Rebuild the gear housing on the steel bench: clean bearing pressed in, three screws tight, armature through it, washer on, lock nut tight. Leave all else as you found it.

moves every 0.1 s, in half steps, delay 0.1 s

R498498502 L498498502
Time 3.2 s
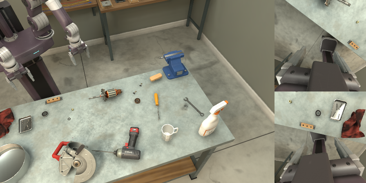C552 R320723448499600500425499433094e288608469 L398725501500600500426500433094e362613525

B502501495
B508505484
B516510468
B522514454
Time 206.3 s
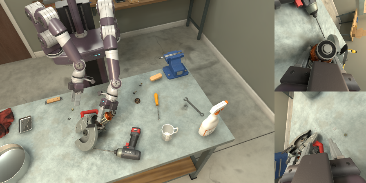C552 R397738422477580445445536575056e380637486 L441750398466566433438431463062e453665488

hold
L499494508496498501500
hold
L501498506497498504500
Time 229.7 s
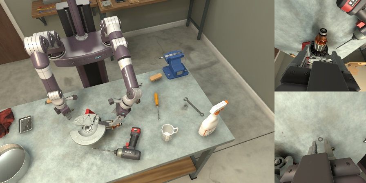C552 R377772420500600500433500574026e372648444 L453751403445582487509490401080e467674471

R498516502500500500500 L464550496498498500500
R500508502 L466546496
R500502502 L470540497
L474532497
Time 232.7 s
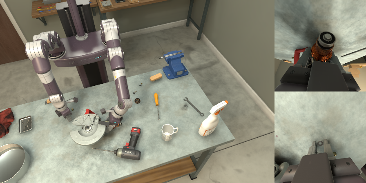C552 R377777420500600500433500574026e372653441 L441768400445582486510489401062e461686467

R500498502 L500498502500500500500
hold
hold
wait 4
R500500502500500500496
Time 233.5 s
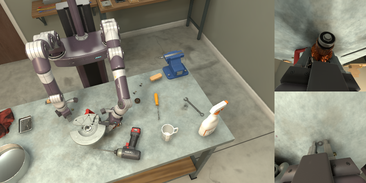C552 R377777420500600500433500574026e372653441 L441768400445582485510489401062e461686467

hold
R502500502500500500496
hold
R500500502500500500496
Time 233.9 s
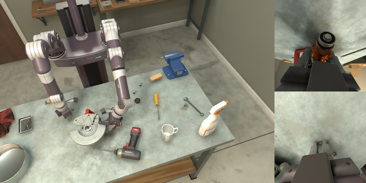C552 R377777420500600500433500574018e372653441 L441768400445582485510489401062e461687467

hold
hold
hold
R500492502500500500496 L500498502500500502500
R500482498498500500500 L500500502
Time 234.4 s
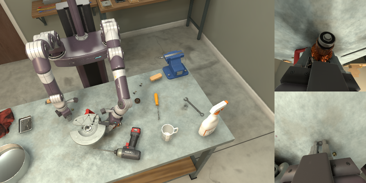C552 R377777420500600500433500574017e372653441 L441768400445582485510489401062e461687467

R499468486492494499500 L502502502499500506500
R497456469486488498500 L504502503498500510500
R498448445478480498500 L504506503500500512500
R498442422467470500500 L504508503500500512500
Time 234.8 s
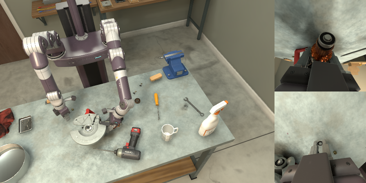C552 R376770415501600492428506569017e371648444 L441768400440579485510489401062e462688467

R497436404457462500500 L504508503498498512500
R499434394451454501500 L504510503498498514500
R502432397451450503500 L503510505499500514500
R503428403450450507500 L501510504500500512500
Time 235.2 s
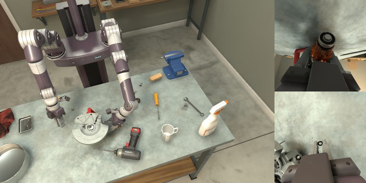C552 R376756394507592463411523539017e367642448 L443770400433572484512489401062e465693467

R505428414451448512500 L501508504500500512500
R508428424453448514500 L499508504500500512500
R512432433454450516500 L499508504500500510500
R512436443454450518500 L497508504499500506500
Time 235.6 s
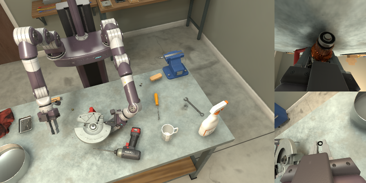C552 R378741375520576438402520492017e363639449 L443771400425564484513489401062e468700468

R515440452453450522500 L497506504499500504500
R517446462455452524500 L495506503502500502500
R520450467455452524505
R521456473455452526500
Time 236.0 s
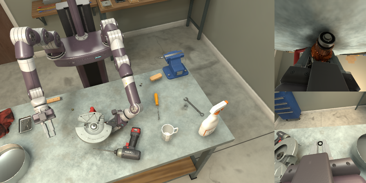C552 R382727364537554425414489450017e359639448 L444771400424562483513489401062e469703468

R522464482454452528500
R523468488454454528500
R523472494454456528500
R524480500454456530500
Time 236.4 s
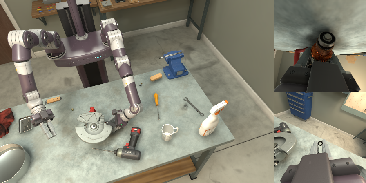C552 R386721361552540424438456435017e356641447 L444771400424562483513489401062e469703468

R523486506454456530500
R521492510452456528500
R520500516450456530500
R519506520450458530500 L495506503
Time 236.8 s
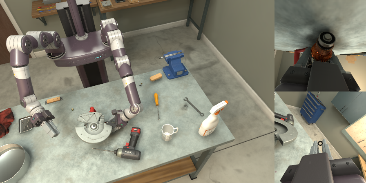C552 R391718362568528433475423442017e354646444 L444771400424562483513489401062e469703468

R518510524450460528500
R517516528451460526500
R513520531449460525500
R510526534449460525500
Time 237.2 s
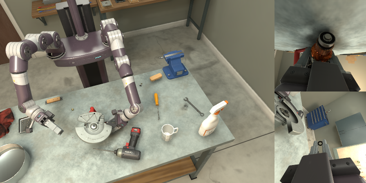C552 R396722368583521449511403478017e350654439 L444771400424562483513490401062e469703468

R508532536447460525500
R505536538447460521500
R503540541445458521500
R500544545446458519500
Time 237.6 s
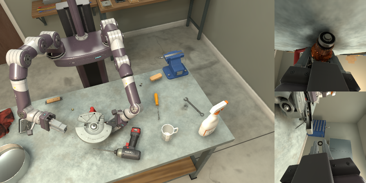C552 R397730377593520469528407524017e347663436 L444771400424562483513490401062e469703468

R496548544446458517500
R492550545445458514500
R488552547445458512500
R488554547447458511500
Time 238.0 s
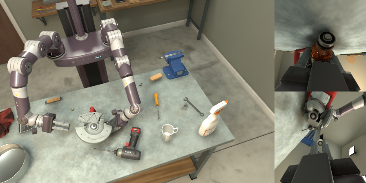C552 R395742387597523491523430568017e345673433 L444771400424562483513490401062e469703468

R495552542454462510500
R503548537460468507500
R517538528471478505500
R527528519483486503500
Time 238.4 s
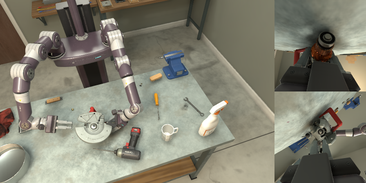C552 R395752394596527506508453588017e345680432 L444771400424562483513490401062e469703468

R530518514491492503500
R529510507
R520506502
R512502502
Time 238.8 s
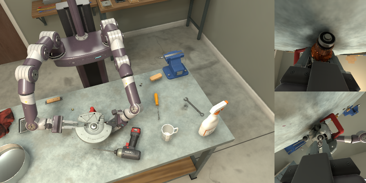C552 R402755396595529510504459591017e349683431 L444771400424562483513490401062e469703468

hold
hold
R500500500
hold
hold
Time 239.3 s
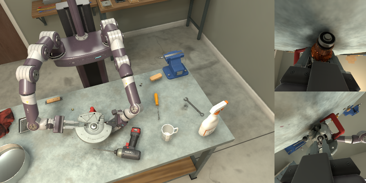C552 R403756396595529509504458591017e350683431 L444771400423562484513490401062e469703468

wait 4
R502498502
R506498503
R510500502
R512502502500500502500
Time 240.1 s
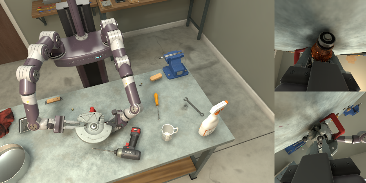C552 R404756396595529509504458591017e351683431 L444771400423562484513490401062e469703468

R516502503
R518500503
R514500502
R510500502
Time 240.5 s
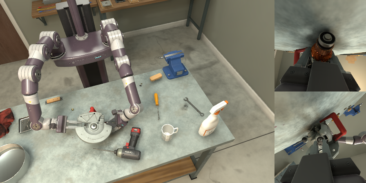C552 R407756397595530509504459591017e353683431 L444771400423562484513490401062e469703468

R508500501
R504500503
R502500502
hold
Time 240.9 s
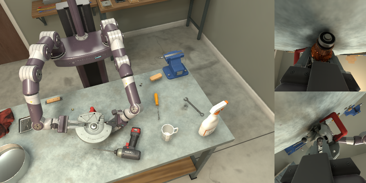C552 R408756397595530509504459591017e354683431 L444771400423562484513490401062e469703468

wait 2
R502500502
R506502501500500502500
R508502501
R508502501
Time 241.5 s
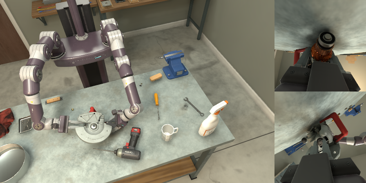C552 R409757397595531509504459591017e355683431 L444771400423562484513490401062e469703468

R508502503
R509502504
R510502502
R510502502
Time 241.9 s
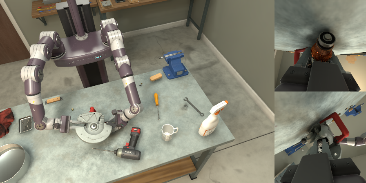C552 R411758397595531509505459591017e356683431 L444771400423562484513490401062e469703468

R508502501
R508502501
R508502501
R500498502 L500498502500500500500
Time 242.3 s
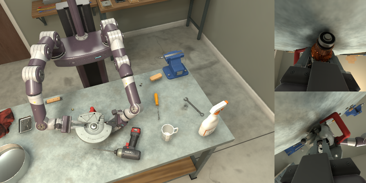C552 R413758397595530509504459591017e357684431 L444771400423562483513490401062e469703468

hold
hold
hold
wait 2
R500500502500500500510
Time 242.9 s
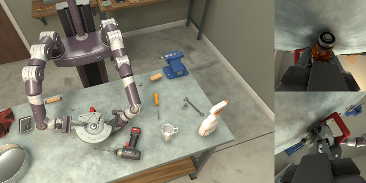C552 R413758397595531509505459591017e357683431 L444771400423562484513490401062e469703468

R500500502500500500509
hold
hold
hold
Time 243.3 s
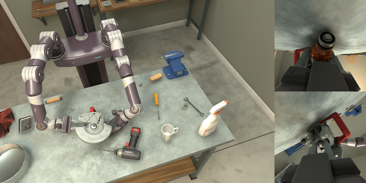C552 R413758397595531509505459591026e357684431 L444771400423562484513490401062e469703468

hold
R498496502
R492494501
R482494501500500502500
R469492501499502504500
R458492498498506510500
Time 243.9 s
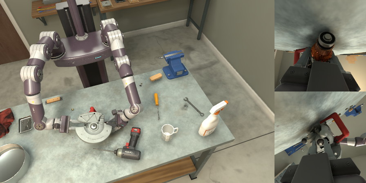C552 R410757397594532509505459591026e356683431 L444771400423562484513490401062e469703468

R449498499496512520500
R448508505494520533500
R448514509492528545500
R443512514492534554500
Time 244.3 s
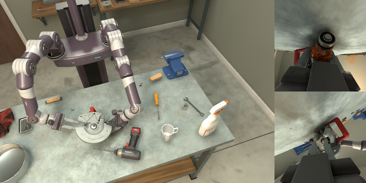C552 R399758397587549496524465590026e351672433 L444771400423562484513490401062e469703468

R433508521494538558500
R428500528496542558500
R420492536498544558500
R420486549504546556500
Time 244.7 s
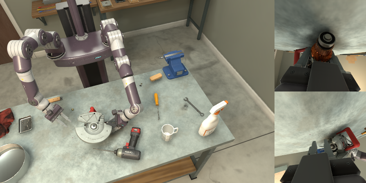C552 R384759401555579471560486578026e352651442 L444771400423562484513490401062e469703468

R426484562511550551500
R441486577521552542500
R462492589529554534500
R488500591532556524500
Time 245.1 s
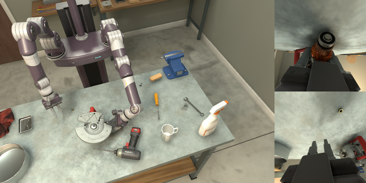C552 R369756415513594469587505550026e359637457 L444771400423562484513490401062e469703468

R518506591536558513500
R539514578534554504500
R548526563529548497500
R545532545521538494500
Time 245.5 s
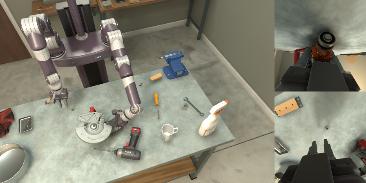C552 R374758433497600491599504512026e368635462 L444771400423562484513490401062e469703468

R532534526513526494500
R520532516507516495500
R509524508
R504516503
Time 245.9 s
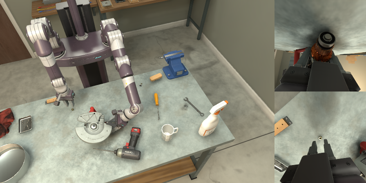C552 R380765438500600500600500495026e374640457 L444771400423562484513490401062e469703468

hold
hold
hold
hold
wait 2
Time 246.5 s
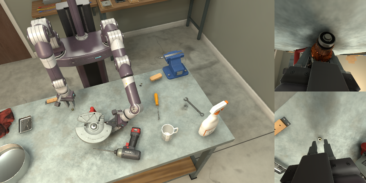C552 R380767438500600500600500495026e375642456 L444771400423562484513490401062e469703468

hold
R500500502500504500496
R500502500500510500500
R498504500500516500500
R498506502500522500500
R498506502500528500500
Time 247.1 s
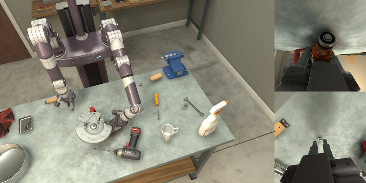C552 R380768438500600500599500486022e375643455 L444771400423562484513490401062e469703468

R500508502500532500500
R500510502500534500500
R498510502500534500500
R498512502500528500500
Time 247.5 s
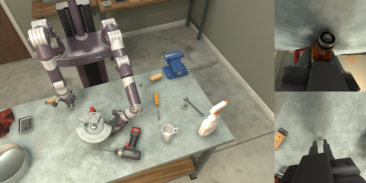C552 R380770438500600500594500465022e375644454 L444771400423562484513490401062e469703468

R498516502500522500500
R498520500500514500500
R500520500498508500500
R500516502
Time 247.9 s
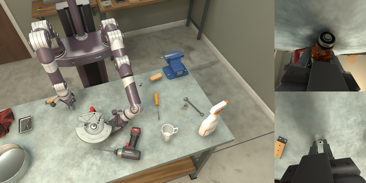C552 R379774437500600501586500449022e375649451 L444771400423562484513490401062e469703468

R500510502
hold
hold
hold
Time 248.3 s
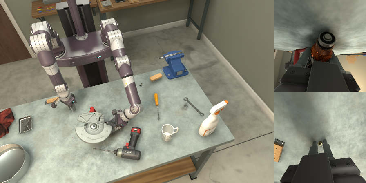C552 R380776437500600500585500448022e376650451 L444771400423562484513490401062e469703468

R499500504
R499502504
R500504502
R500504502
R500504502
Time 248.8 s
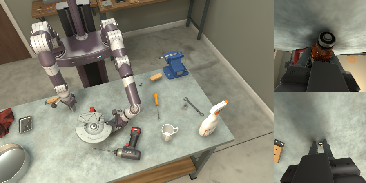C552 R379777438500600500585500448022e376651450 L444771400423562484513490401062e469703468

R500502502
R500498502
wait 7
R500498500500500500478
hold
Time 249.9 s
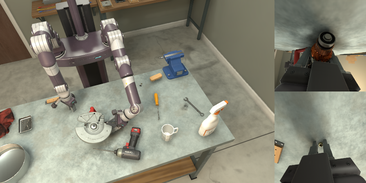C552 R379777438500600500585500448022e376651450 L444771400423562484513490401062e469703468

hold
hold
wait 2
R500490502
R498480500
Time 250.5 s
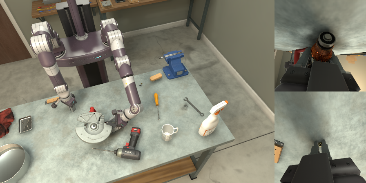C552 R380777438500600500585500448013e376651450 L444771400423562484513490401062e469703468

R498468487496498499500
R497456469488494498500
R498446445481490494500
R497442424473486493500
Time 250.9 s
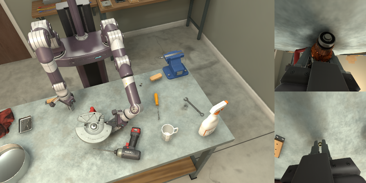C552 R379771434501600496587497450013e374645453 L444771400423562484513490401062e469703468

R498448422471484493500
R499454427473484493500
R501458429473484491500
R507448418468480486500
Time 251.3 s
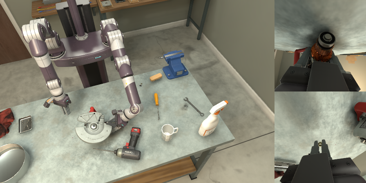C552 R379760418507597476591484462013e370638456 L444771400423562484513490401062e469703468

R513436403462472485500
R520426398456466482500
R528422401455462480500
R534426411453458477500
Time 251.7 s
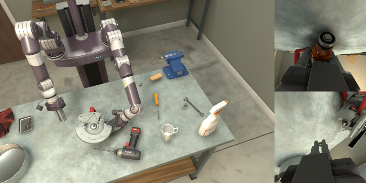C552 R382747397524586454594467488013e364635455 L444771400423562484513490401062e469703468

R538436426456452476500
R540450446458448474500
R540468471464444475500
R536492494468440476500
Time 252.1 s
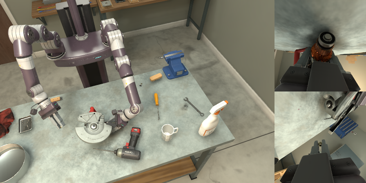C552 R390733380556562444583455533013e357638450 L444771400423562484513490401062e469703468

R528516515474438475500
R516540535482436476500
R503560551487434481500
R498570557493438484500
